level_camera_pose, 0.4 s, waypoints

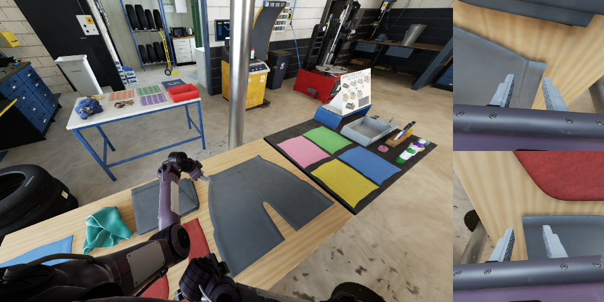R -9 671 101, 30 94 16, -50 1 87, 44. L -124 663 526, 43 87 25, -50 0 87, 44. Base. Head 12 42. Camera 1542, 0 67 74, 100 0 0
R498668275530594516450501587044 L469666381543587525450500587044 B500500500 E500500

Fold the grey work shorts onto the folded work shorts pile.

L469665381543587525450500587044 B510504493
